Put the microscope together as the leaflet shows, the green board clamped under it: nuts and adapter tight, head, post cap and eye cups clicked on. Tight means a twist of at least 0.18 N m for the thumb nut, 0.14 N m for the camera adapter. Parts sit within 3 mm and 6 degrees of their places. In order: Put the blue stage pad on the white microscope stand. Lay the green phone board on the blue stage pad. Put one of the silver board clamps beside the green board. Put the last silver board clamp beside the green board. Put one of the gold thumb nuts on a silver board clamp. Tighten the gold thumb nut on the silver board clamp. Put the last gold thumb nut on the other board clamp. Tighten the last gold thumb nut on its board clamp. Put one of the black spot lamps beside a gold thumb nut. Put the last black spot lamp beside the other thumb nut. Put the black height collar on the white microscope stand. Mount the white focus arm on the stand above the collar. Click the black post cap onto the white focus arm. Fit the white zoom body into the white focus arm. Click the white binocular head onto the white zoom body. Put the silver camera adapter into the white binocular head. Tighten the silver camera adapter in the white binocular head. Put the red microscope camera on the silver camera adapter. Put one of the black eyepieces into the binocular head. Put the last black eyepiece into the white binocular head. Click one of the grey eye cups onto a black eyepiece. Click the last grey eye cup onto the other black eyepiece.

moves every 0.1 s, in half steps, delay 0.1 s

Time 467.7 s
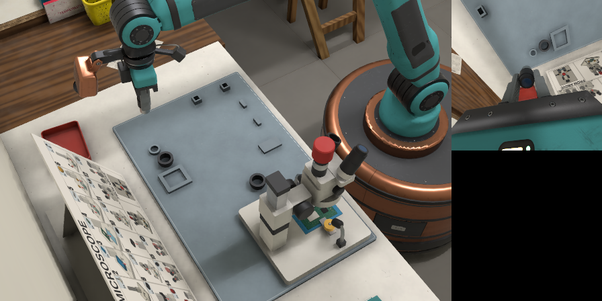C553 R452758472495600497534499406028

R602462475494494513500
R602460475493494511500
R604460475493494511500
R602458475493494511500
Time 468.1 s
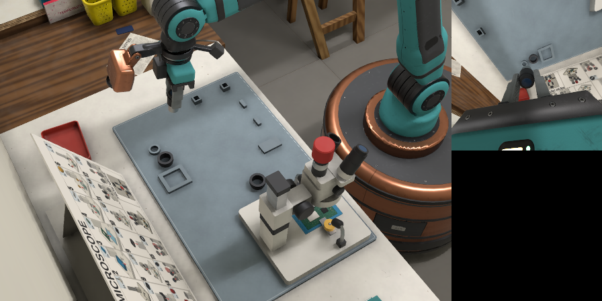C553 R470752468487599493537498407028

R600460477494494513500
R600460479493494511500
R604460479493494511500
R604458479493494511500
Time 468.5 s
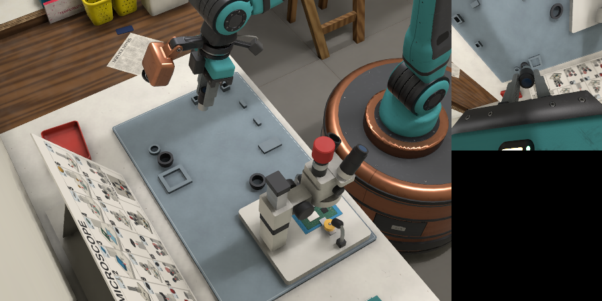C553 R487745464481597489541497409028

R604458475494494513500
R604458475494494513500
R601460473495494511500
R602460475495496511500
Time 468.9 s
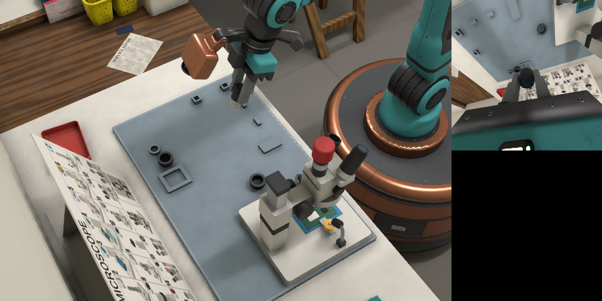C553 R505738460474595484544498410028

R602460475495496511500
R601462471493494511500
R601464467493494511500
R598470459493494511500
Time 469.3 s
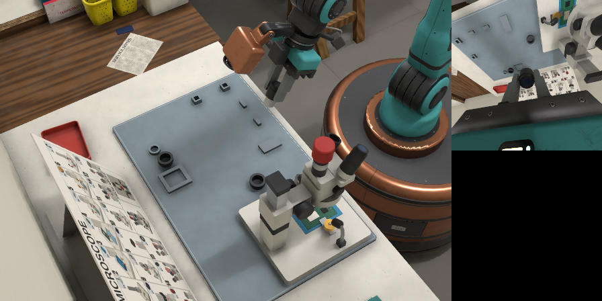C553 R523732455467593481547498412028

R595476456495496511500
R592478448495496511500
R587482442495496509500
R583482439495496509500
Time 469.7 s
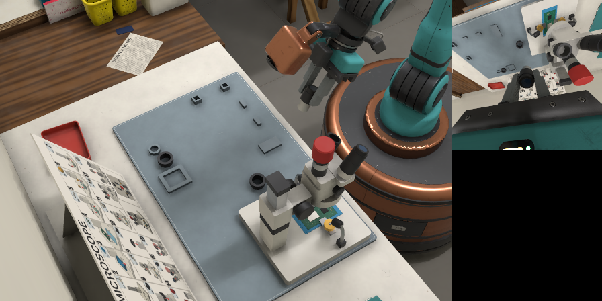C553 R540727447462589477550499413028

R577486440495498507500
R560500446497498504500
R539516457496498502500
R513526472498498502500
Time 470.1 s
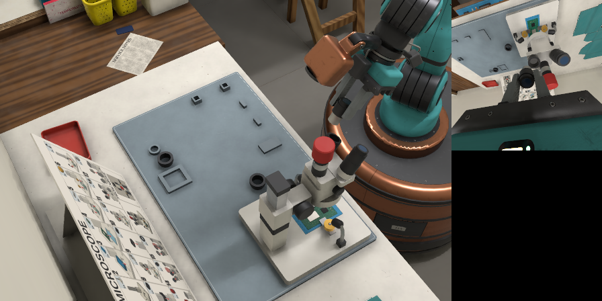C553 R553725437458587474551500414028

R498522486
R494512497
hold
hold
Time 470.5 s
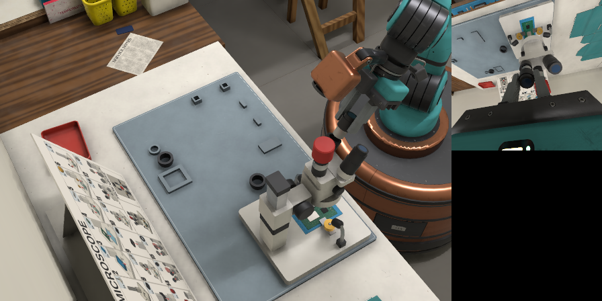C553 R554730432457586474552499414028

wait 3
R501498504
hold
R501498504
hold
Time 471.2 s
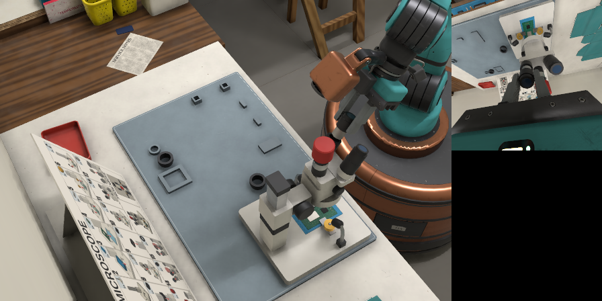C553 R554730433457586473552499414028

hold
R498498502
R494498501
hold
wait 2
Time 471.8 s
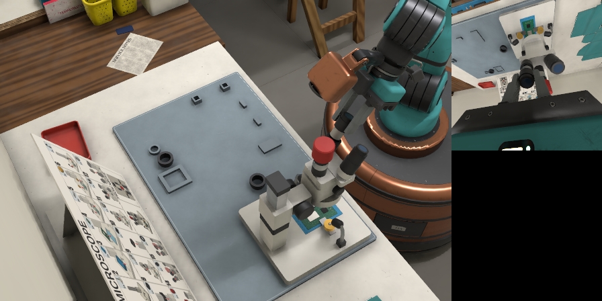C553 R553730433457586473552499414028

hold
R502500502
R500502502
R500504500
R498506498
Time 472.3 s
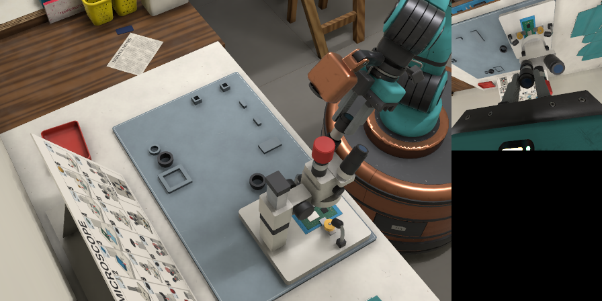C553 R553730433457586473552499414028

R498504498
hold
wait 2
R498500502
R496506501
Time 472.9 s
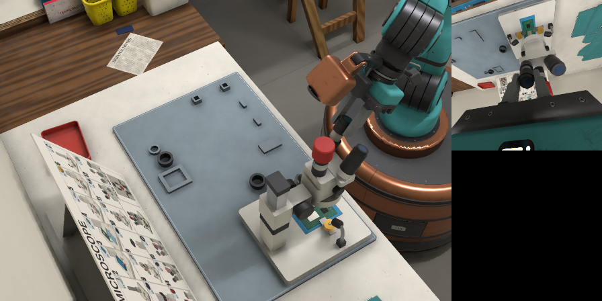C553 R553731432457586473552499414028

R494510499
R494514497
R494514497
R494512497
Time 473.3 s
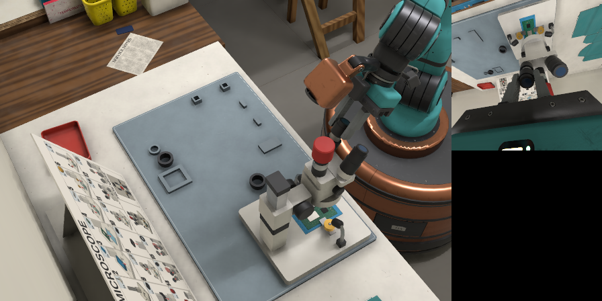C553 R552733432457586473552499414028

R496508499
R496506501
hold
hold
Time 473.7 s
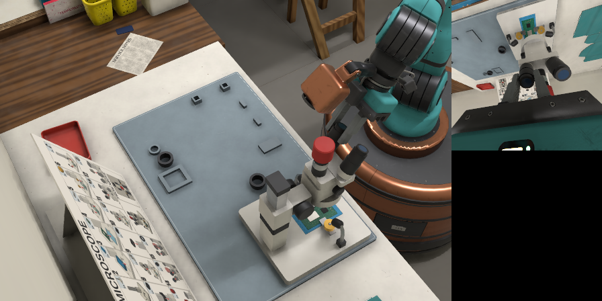C553 R551736431457586473552499414028

R500500502500500500514
R500498502
hold
hold
